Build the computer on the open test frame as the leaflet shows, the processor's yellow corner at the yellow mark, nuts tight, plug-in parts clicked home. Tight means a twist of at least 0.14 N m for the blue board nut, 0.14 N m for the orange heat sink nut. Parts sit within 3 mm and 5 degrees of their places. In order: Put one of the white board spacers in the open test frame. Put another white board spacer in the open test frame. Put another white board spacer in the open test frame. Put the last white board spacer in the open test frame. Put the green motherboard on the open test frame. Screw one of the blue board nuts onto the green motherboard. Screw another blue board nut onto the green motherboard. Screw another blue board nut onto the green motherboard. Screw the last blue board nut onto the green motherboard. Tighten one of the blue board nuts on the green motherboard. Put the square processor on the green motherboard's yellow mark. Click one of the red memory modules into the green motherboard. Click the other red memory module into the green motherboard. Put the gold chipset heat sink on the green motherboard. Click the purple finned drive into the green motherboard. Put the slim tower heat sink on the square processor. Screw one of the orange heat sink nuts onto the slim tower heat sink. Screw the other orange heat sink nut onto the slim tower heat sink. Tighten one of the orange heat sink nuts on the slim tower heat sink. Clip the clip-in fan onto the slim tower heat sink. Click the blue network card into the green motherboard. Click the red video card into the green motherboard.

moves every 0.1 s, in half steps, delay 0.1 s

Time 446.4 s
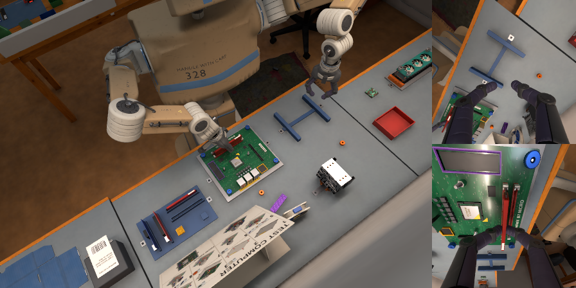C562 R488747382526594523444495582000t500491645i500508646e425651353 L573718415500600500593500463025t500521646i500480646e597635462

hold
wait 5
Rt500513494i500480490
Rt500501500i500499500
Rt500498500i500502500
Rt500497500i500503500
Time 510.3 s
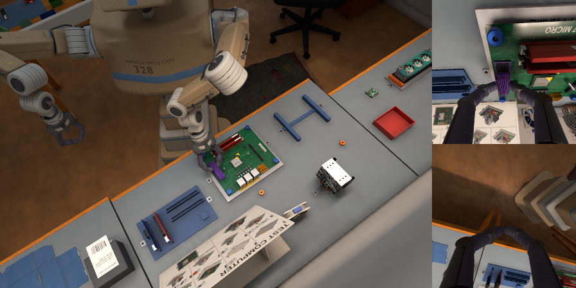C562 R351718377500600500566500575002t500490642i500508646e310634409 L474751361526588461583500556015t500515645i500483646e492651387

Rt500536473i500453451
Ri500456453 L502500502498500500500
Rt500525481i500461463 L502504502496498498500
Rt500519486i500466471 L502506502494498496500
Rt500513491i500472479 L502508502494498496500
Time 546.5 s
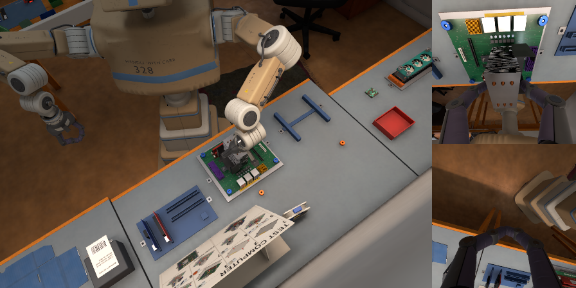C562 R351718377500600500566500575000t500497639i500505644e310634409 L496727367481594529417501445056t500537646i500464646e527640397

Rt500508494i500479486 L500466504
Rt500503498i500487494 L500460502
Rt500498501i500496499 L502460502
Rt500494503i500504503 L500470504
L500480504
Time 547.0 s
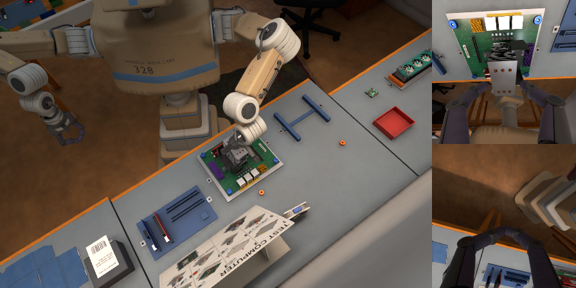C562 R351718377500600500566500575000t500494640i500505644e310634409 L496719367481594529416500445056t500537646i500464646e526636399

Rt500497502 L502488502
Rt500513494i500482489
Rt500530482i500460467
Rt500537469i500453446
Rt500531475i500457456
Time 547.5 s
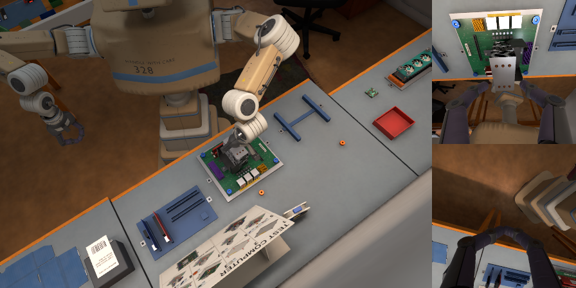C562 R351718377500600500566500575000t500495641i500504644e310634409 L496717367481594529416501445056t500537646i500464646e525634400

Rt500524481i500461465
Rt500518487i500467473 L500498504
Rt500512492i500473481
Rt500507496i500481488
Rt500502499i500489495
Rt500497502i500498500
Rt500494503i500504503 L502498502500498500500t500494500i500506500
L506490496500492500500t500488500i500512500
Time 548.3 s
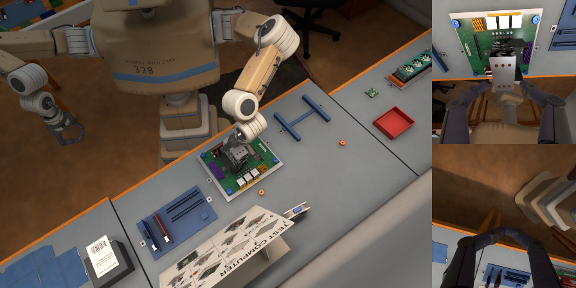C562 R351718377500600500566500575000t500494640i500506644e310634409 L496717367481594529416501445056t500537646i500464646e525634399

Ri500502501 L515484487500484500500t500492500i500508500
Rt500516492i500476485 L528486470500472500500t500487496i500519495
Rt500532479i500457462 L543498453500460500500t500497500i500504500
Rt500536470i500454447 L554522437500452500500t500484495i500521493
Rt500530476i500458457 L559546430498448500500t500502501i500498502
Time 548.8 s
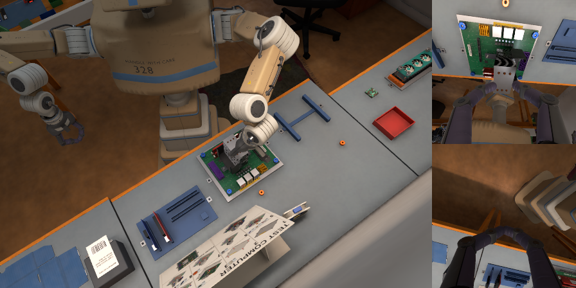C562 R351718377500600500566500575000t500495641i500504644e310634409 L501715360476594525429501430025t500522644i500481644e525636399

Rt500523482i500463466 L556564434498448498500t500504501i500494502
Rt500517488i500468475 L554576439498446498500
Rt500511492i500475482 L545584451498446500500
Rt500506496i500482489 L537592460498448500500
Rt500501500i500491496 L526596474496450498500e516586493
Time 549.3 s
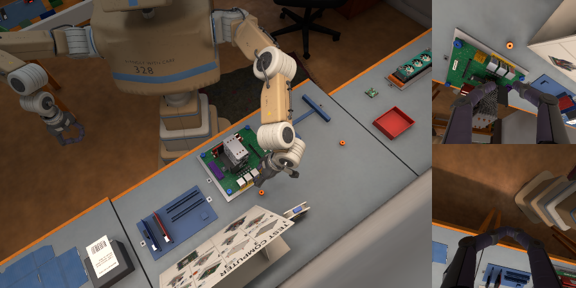C562 R351718377500600500566500575000t500497639i500505644e310634409 L515732342467594512470501405030t500524646i500477646e525654391

Rt500496502i500500501 L517594483496452498500e524578502
Rt500494503i500504503 L510572495498464500500e522556505
L504548500498476500500e516538505
Rt500506498i500490495 L498520502498488500500e508518503
Rt500525486i500466474 L498504502e500504500
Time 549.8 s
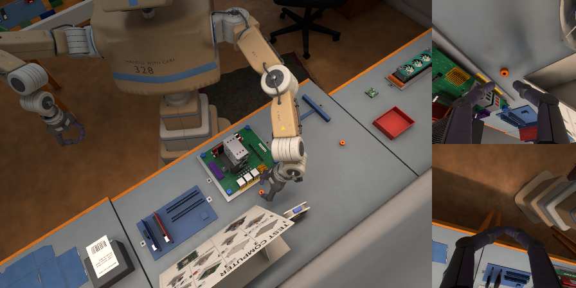C562 R352718377500600500566500575002t500490642i500508646e310634409 L519753337466594499505501400031t500524646i500476646e531670392

Rt500537473i500453451 Le494500498
Rt500531478i500458460
Rt500523484i500463469
Rt500517489i500469477 L500498506
Rt500511492i500476484
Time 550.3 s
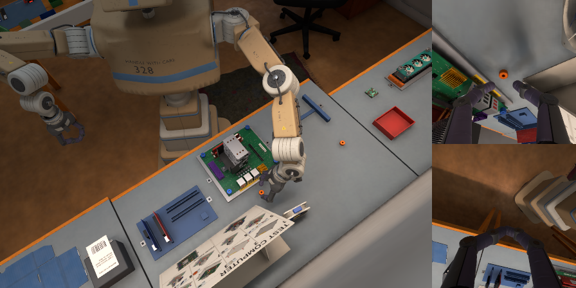C562 R352718377500600500566500575000t500497640i500505644e310634409 L519754337466594498507500400031t500524646i500476646e532670392

Rt500505496i500484491
Rt500499499i500493497
Rt500494502i500503502
Rt500495503i500504503 L498496506
hold
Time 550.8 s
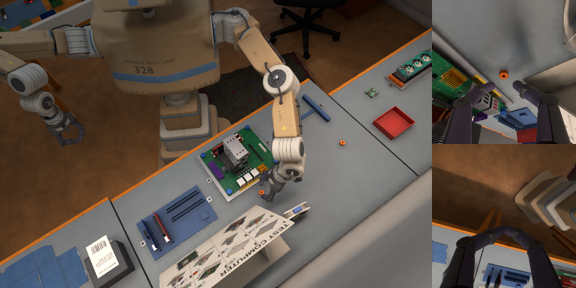C562 R351718377500600500566500575000t500491641i500506645e310634409 L519754337466594498507500400031t500524646i500476646e532670392

Rt500515493i500478486
Rt500532478i500457461
Rt500537469i500454446
Rt500530476i500458457
Rt500523482i500463466 L500500506
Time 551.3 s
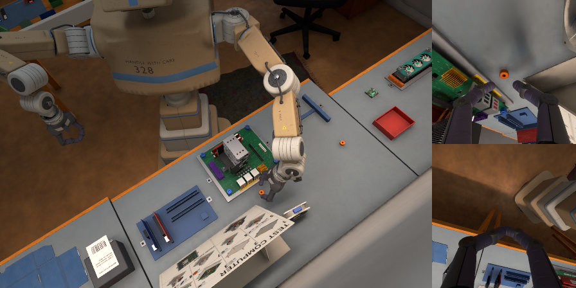C562 R352718377500600500566500575000t500497639i500505644e310634409 L519754337466594498507500400031t500524646i500476646e532670392

Rt500516488i500468474 L500508506
Rt500511493i500475482 L498516504
Rt500506497i500482490 L498526504
Rt500501500i500491496 L500530504
Rt500496502i500500501 L500522504
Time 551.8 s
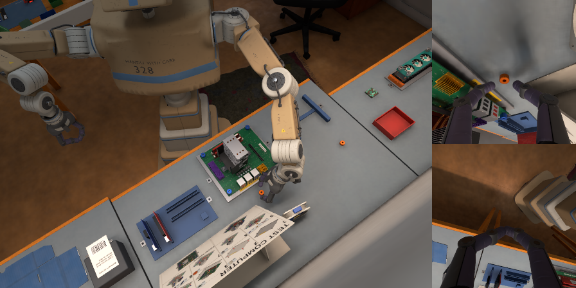C562 R351718377500600500566500575000t500495639i500505644e310634409 L519759337466594498507500400031t500524646i500476646e531673392

Rt500494503i500504503 L500512504
hold
Rt500508498i500487494
Rt500526485i500464472 L498498506
Rt500537471i500453448
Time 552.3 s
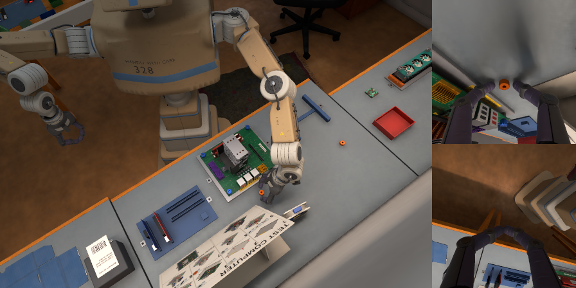C562 R351718377500600500566500575000t500493642i500505645e310634409 L519762337466594498507500400031t500524646i500476646e530675392

Rt500529477i500459460
Rt500522483i500464469
Rt500515489i500470477
Rt500509494i500478485 Lt500496500i500504500
Rt500504498i500486492
Rt500499501i500495498 Lt500496500i500505500
Rt500494503i500504503 Lt500496500i500504500
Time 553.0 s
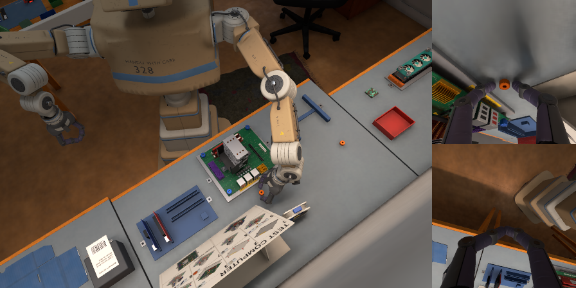C562 R351718377500600500566500575000t500495639i500505644e310634409 L519762337466594498507500400026t500521646i500479646e530675392

Lt500496500i500504500
Lt500496500i500504500
Rt500515492i500477485 Lt500496500i500504500
Rt500532479i500457461 Lt500501500i500501500
Rt500536470i500454447 Lt500497499i500505498
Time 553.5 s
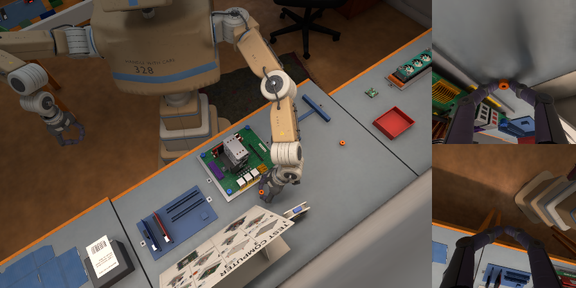C562 R351718377500600500566500575000t500492641i500505645e310634409 L519762337466594498507500400018t500517646i500483647e530675392

Rt500529476i500458457 L500498504t500494497i500510496
Rt500523482i500463466 Lt500491497i500512495
Rt500516489i500468475 Lt500493498i500509497
Rt500510493i500475482 Lt500496499i500505499
Rt500505497i500482489 Lt500497499i500504499
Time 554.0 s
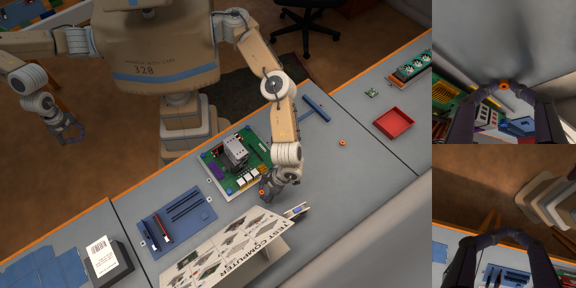C562 R351718377500600500566500575000t500498638i500506644e310634409 L519762337466594498507500400015t500516645i500485646e530675392

Rt500501500i500490496
Rt500496503i500500501
Rt500494503i500504503
hold
Ri500502501
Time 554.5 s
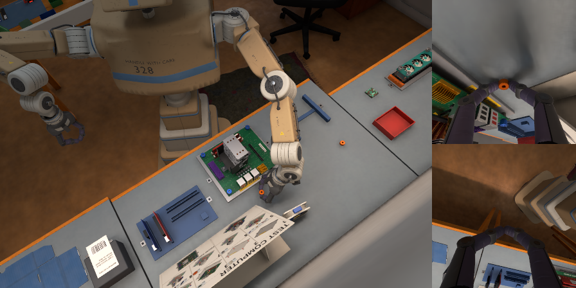C562 R351718377500600500566500575000t500492641i500507645e310634409 L519762337466594498507500400016t500516646i500484646e530675392

Rt500518491i500474483
Rt500533478i500455459
Rt500536471i500454448
Rt500529477i500458458
Rt500522483i500463467
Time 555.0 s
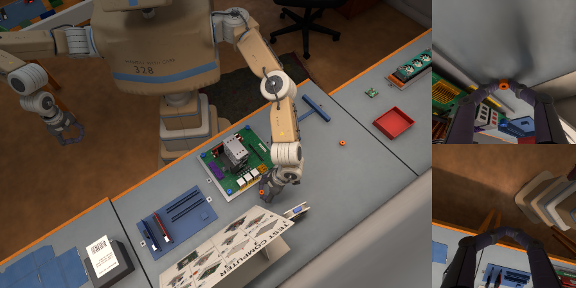C562 R351718377500600500566500575000t500497639i500505644e310634409 L519762337466594498507500400016t500516646i500484646e530675392

Rt500516489i500469476
Rt500510493i500476483
Rt500505497i500483490
Rt500500501i500491496
Rt500495503i500500502 L500492506t500494498i500510497
Rt500494503i500504503 L500486506i500511496
Ri500503502 L500474504t500493497
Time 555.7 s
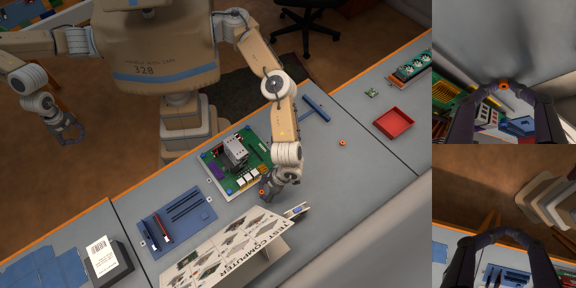C562 R351718377500600500566500575000t500493641i500507645e310634409 L519761337466594498507500400015t500516646i500485646e530675392

Rt500509496i500485491 L502462506t500492497
Rt500528483i500462469 L503450514
Rt500536472i500454450 L504444526
Rt500529478i500460462 L503446544
Rt500522484i500465471 L500450562500498500500i500511496
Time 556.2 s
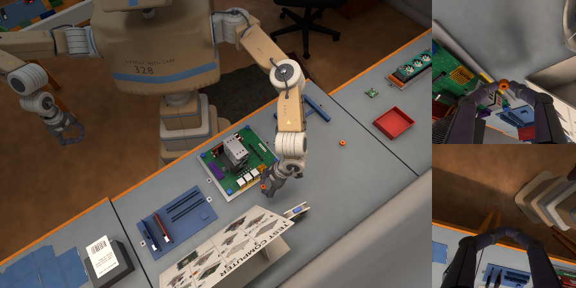C562 R351718377500600500566500575000t500497640i500505644e310634409 L520750340466594497507500400014t500516645i500485646e536668395

Rt500515490i500471479 L497458570502488500500
Rt500509494i500479486 L493466570502474500500t500490497i500514495
Rt500503498i500487493 L492474562502456500500t500489496i500516494
Rt500498501i500495499 L490478553500438502500t500487495i500519492
Rt500494503i500504503 L489484551500428502500t500489495i500516493
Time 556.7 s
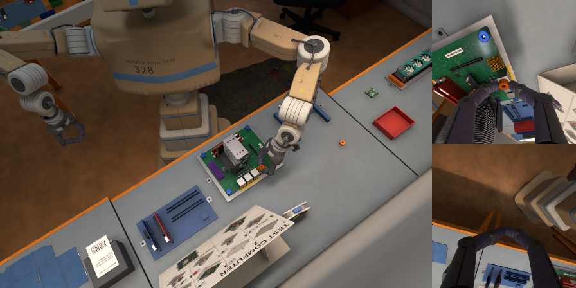C562 R352718377500600500566500575000t500495640i500505644e310634409 L519741356469594489531499405014t500515646i500485646e556665412

L486488553502428502500t500487495i500518492
Rt500499501i500500501 L478494557502440502500t500486494i500521491
Rt500519489i500473481 L472502560502458502500t500484493i500523489
Rt500534476i500455457 L466514556502478500500i500524489
Rt500535471i500455448 L463524548502492500500i500523489
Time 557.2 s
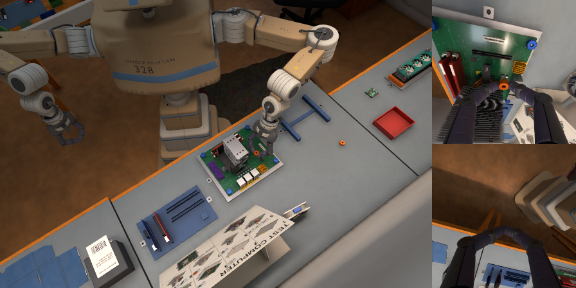C562 R352718377500600500566500575000t500494640i500504644e310634409 L514740370477594475574500433013t500515645i500485646e565667426

Rt500528478i500459459 L466528536t500490496i500515494
Rt500521484i500464468 L474522522t500493497i500510496
Rt500514490i500469476 L485512513
Rt500509494i500476484
Rt500504498i500484491
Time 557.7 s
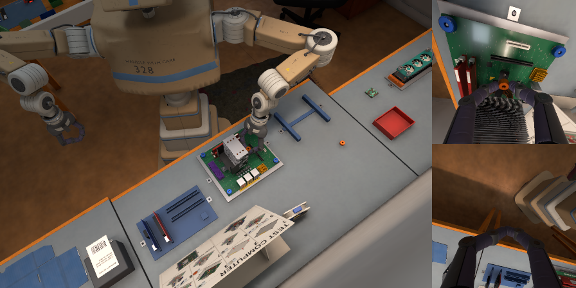C562 R352718377500600500566500575000t500497638i500505644e310634409 L508746376478594475575500434014t500516646i500485646e565670425

Rt500500501i500492497
Rt500495503i500502502
Rt500494503i500504503
Ri500503502 L500498500
Rt500510496i500484491 L500498498
Rt500528483i500462469
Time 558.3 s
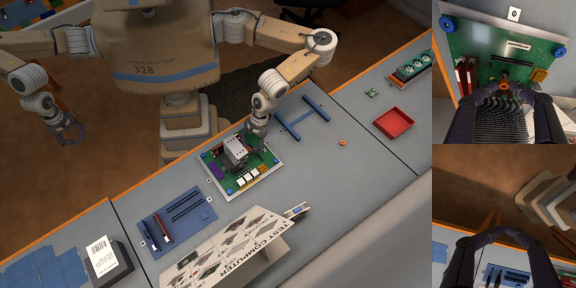C562 R352718377500600500566500575002t500490642i500508647e310634409 L508746376478594475575500434014t500516646i500485646e565670425

Rt500536472i500454450
Rt500528478i500460461
Rt500521484i500465470
Rt500515490i500471479
Rt500508495i500479486
Rt500503498i500487493
Rt500498501i500495499
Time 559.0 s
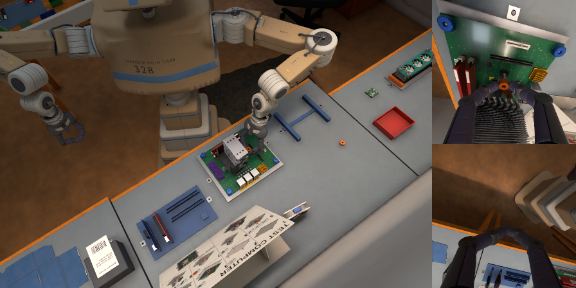C562 R352718377500600500566500575000t500496639i500505644e310634409 L508746376478594475575500434014t500516646i500485646e565670425

Rt500494503i500504503
hold
hold
Rt500517491i500475483
Rt500533478i500456459
